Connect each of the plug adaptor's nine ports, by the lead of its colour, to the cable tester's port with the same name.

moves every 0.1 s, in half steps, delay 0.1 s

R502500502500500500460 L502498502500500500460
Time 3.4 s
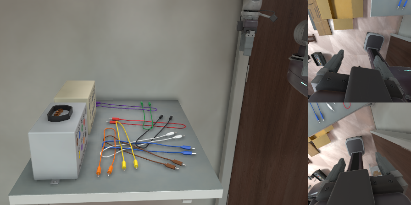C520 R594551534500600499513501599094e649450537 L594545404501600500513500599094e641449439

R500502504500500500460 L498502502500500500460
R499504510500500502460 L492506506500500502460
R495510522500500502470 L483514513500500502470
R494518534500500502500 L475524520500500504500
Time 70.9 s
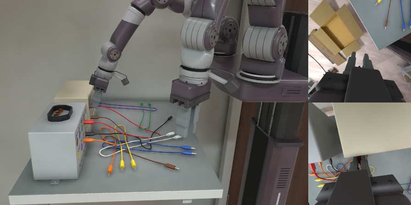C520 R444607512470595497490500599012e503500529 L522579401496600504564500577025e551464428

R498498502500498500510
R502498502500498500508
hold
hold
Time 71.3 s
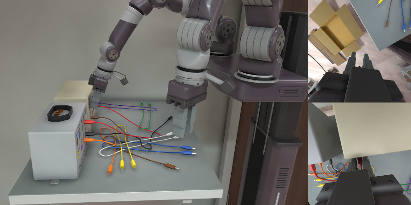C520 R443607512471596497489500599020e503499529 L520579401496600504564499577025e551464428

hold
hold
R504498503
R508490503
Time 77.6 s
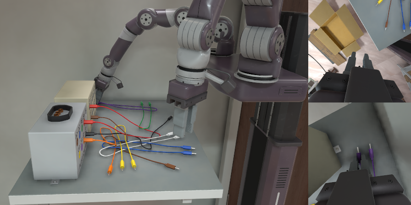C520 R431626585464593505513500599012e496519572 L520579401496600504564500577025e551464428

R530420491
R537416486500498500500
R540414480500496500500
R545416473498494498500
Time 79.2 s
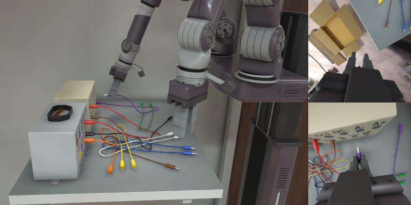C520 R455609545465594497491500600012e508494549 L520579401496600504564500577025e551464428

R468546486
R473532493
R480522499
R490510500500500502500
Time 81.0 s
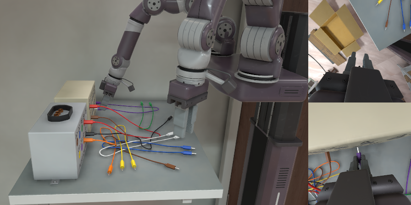C520 R446621543464593497491500600012e500506548 L521579401496600504564500577025e551464428

R494498501
R494500501
R490498500
R490498500
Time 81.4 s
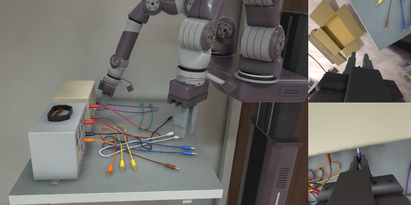C520 R444621543464593497491500600012e498506548 L521579401496600504564500577025e551464428

hold
hold
hold
hold
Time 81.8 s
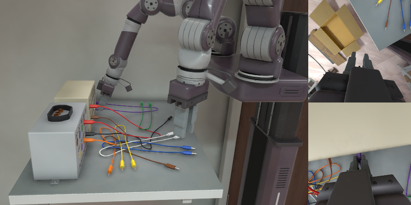C520 R443621543464593497491500600012e497506548 L521579401496600504564500577025e551464428

R494496501
R488496500500498502500
R484494499
R482494499499500504500
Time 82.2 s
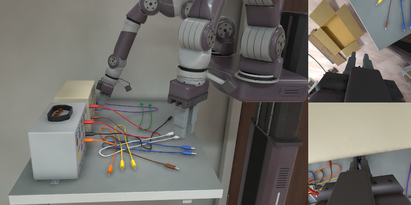C520 R442621543465593496490500599012e496507548 L521579401496600504564500577025e551464428

R478494498
R474492500
R474492500501500506500
R470490499
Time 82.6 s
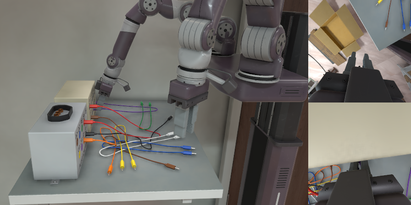C520 R441621543465594496490501599012e496507548 L521579401496600504564500577025e551464428

hold
hold
hold
R464490498503502509500
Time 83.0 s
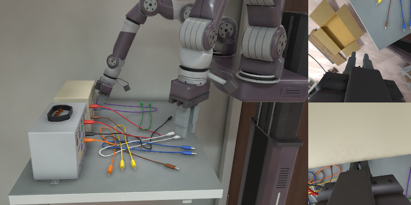C520 R441621543465594495490501599012e496507548 L521579401496600504564500577025e551464428

R460490495503504509500
hold
hold
hold
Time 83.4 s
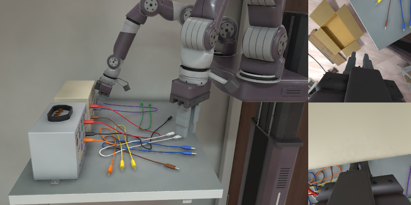C520 R441621543466594496491501600012e495508548 L522579401496600504564500577025e551464428

hold
R480494499501500506500 L489502506
R498498502500500502510 L483502515
R502498500500500500508 L477500531
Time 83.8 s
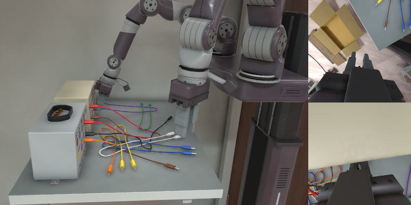C520 R440621543465594496491500600022e495507548 L520579403496600504564500577025e550464429

R508502501 L472498544
L470498558500502500500
L467498565
R508490501 L465498561
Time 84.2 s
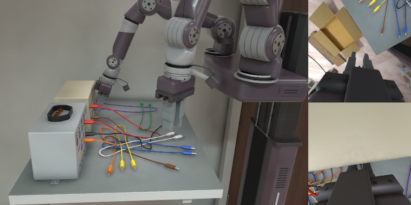C520 R441621543466594497491500600020e496506548 L512579414497600503565500576025e546464435

R510480504 L469500552
R514466513 L478500537
R517454521 L488500522
R520444538 L496498510
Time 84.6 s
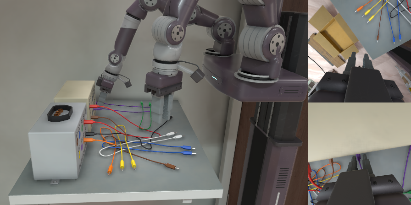C520 R443615545466594497491500600020e498500549 L507580422497600503565500576025e544464439

R519438556498502498500
R516436574499508494500
R514440586501512492505 L502498502
R509444593502514490500
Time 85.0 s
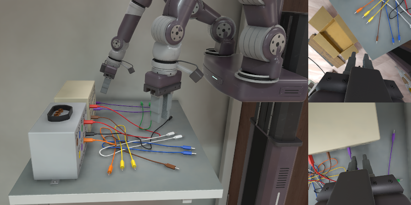C520 R446601559468595498496500600025e503489558 L507580422497600504565500576025e543464439

R504448594500516488500
R501454591502516488500
R500460583502514490500
R500468569501514492500
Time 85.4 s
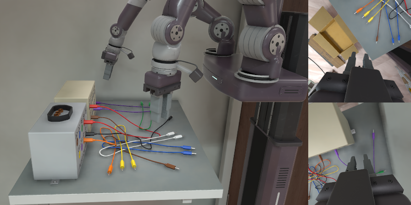C520 R446592578476597501506501600025e507485567 L507580422497600504565500576025e543464439

R499476553501512492500
R500486536501508494500
R500490522501504496500
R500494510
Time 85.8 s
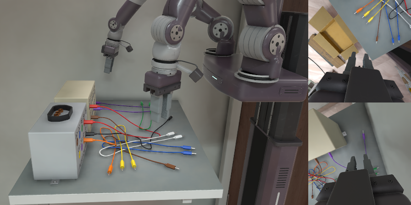C520 R446588586480598502512500599025e508485571 L507580422497600503565500576025e543464439

hold
hold
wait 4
L502500498
L503500496
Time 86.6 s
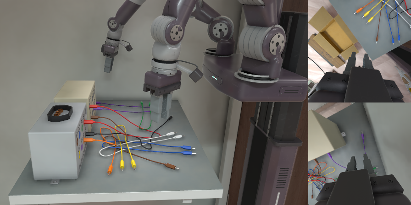C520 R445588586480598503512500599025e507486571 L507580422497600503565500576025e543464439

hold
hold
hold
B503503500
L502498500 B511513501
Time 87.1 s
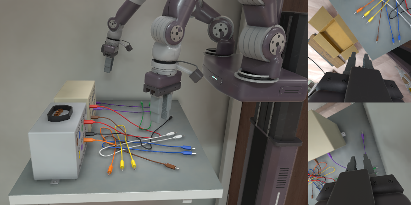C520 R445588586480598503512500599025e507486571 L507580422497600503565500576025e543464438

B521524501
B528531501
B527531501
B520523501
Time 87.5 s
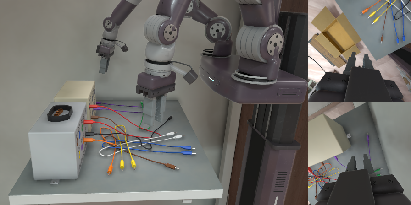C520 R437588575480598502512500599025e498486558 L499580410496600503565500576025e534464425

B509511500
hold
hold
hold
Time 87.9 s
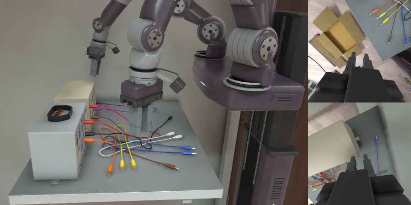C520 R433588569481598503512499599025e496485555 L495580405497600504565499576025e533463423

hold
hold
hold
hold
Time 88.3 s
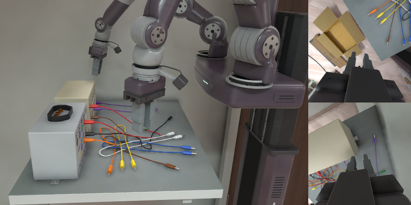C520 R433588570481598503512500599025e496486555 L495580405497600504565499576025e532464423

hold
hold
R501492506
R498490512
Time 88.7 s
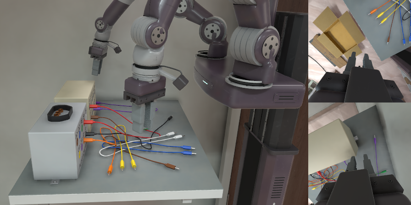C520 R434588570480598502512500599025e496485556 L496580406496600503565500576025e532464423

R495500528501500506500
R493516543502500513500
R490538557501500516500
R489558565503502521500
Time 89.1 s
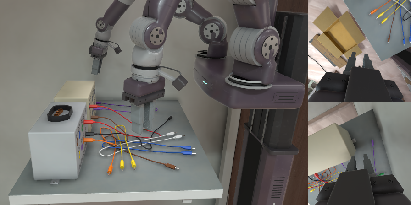C520 R432589576476597503512500599025e496487559 L495580405497600504565499576025e532464423

R487574565503502521500
R488586559503500519500
R492590547502500514500
R496588538502502511500
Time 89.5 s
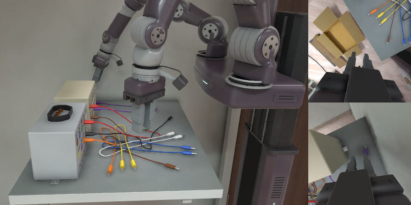C520 R429604589464593504513500599025e493499568 L495580406497600503565500576025e532464423

R498578524
R500564512
R501546504
R502530500
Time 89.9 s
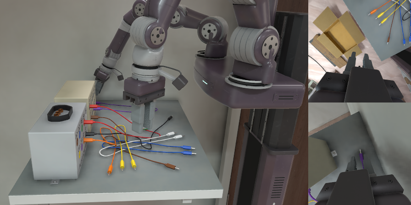C520 R428623596460591505513500599025e491516573 L495580406497600503565500576025e532464423

R500512498
R500502498
hold
hold
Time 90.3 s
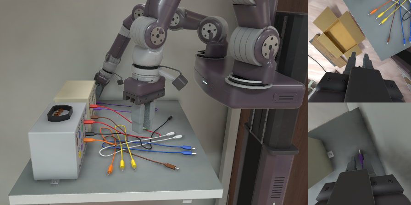C520 R428626596460591506514500599025e490518573 L495580406497600503565500576025e532464423

hold
hold
hold
R503496496
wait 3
R506500499500498500500
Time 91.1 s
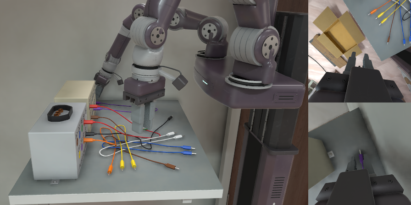C520 R428626595460591506514500599025e490518573 L495580406497600503565500576025e532464423

R508500499
R510504502
R510510500
R508518499
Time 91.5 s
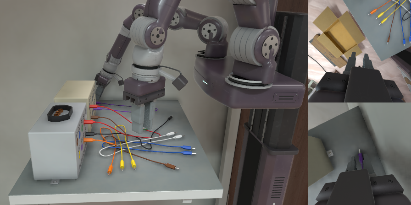C520 R430627596460591505513500599025e491519574 L496580406497600503565500576025e532464423

R506522499
R504522499
R504518499
R504512499
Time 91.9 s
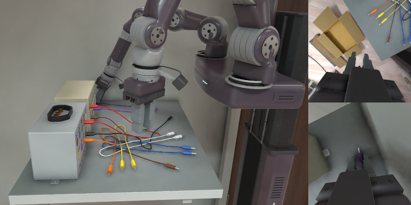C520 R430632595460591505513500599025e490523574 L495580406497600503565500576025e532464423

R502506500
R502506500
R502506498
hold
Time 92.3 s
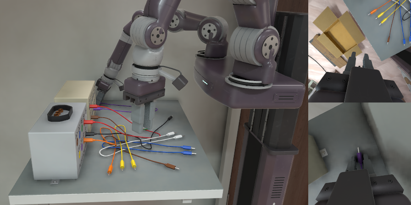C520 R430633596460591505513500599025e490525574 L496580406496600503565500576025e532464423

hold
R502502498500498500475
hold
R502502500500500500500
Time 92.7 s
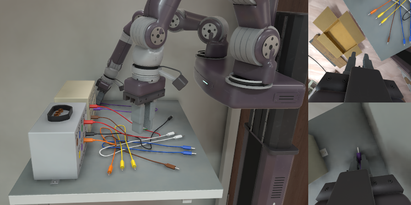C520 R430633595459591505512500599012e490525574 L496580406497600503565500576025e532464423

hold
hold
hold
R506490499
R509474497
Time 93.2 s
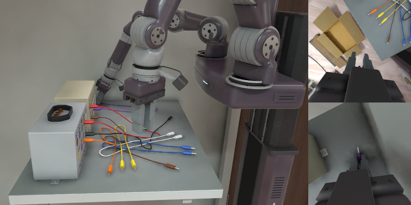C520 R430633595460591505512500599012e490524574 L496580406497600503565500576025e532464423

R514454492498500498500
R521444485
R527434472499498494500
R532430457500498490500
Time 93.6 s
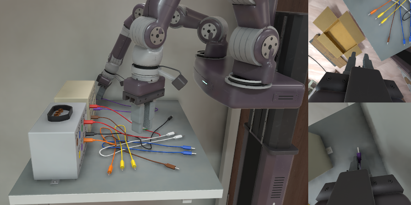C520 R433624594461592505512500599012e492512573 L495580406497600503565500576025e532464423

R537432439498498487500
R541440428498498486500
R542448420499496484500
R541454416497496483500
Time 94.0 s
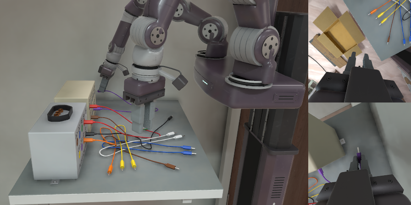C520 R439612583468595504511500599012e493499566 L495580406497600503565500576025e532464423

R540462411497494483500
R538468409499494484500
R534472408498494486500
R532476406498494487500
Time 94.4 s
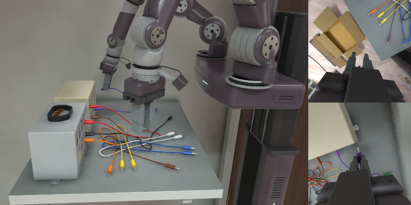C520 R448603562480598502507500600012e495486551 L496580406497600503565500576025e532464423

R533482404498494489500
R531484404499494492500
R531488402499492494500
R529490402499492496500
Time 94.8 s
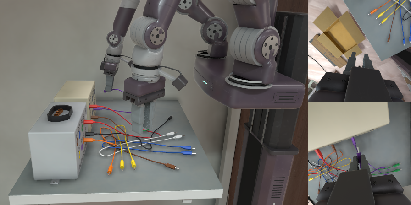C520 R454599541486599501502500600012e497481538 L495580406497600503565500576025e532464423

R527492401498494498500
R525496401498494498500
R523500402498494502500
R523502402499494504500
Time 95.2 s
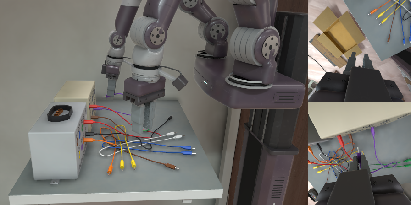C520 R459598520488599500497500600012e499480525 L496580406497600503565500576025e532464423

R521504402499494506500
R517506399499494508500
R515510399498494510500
R513512401498494512500
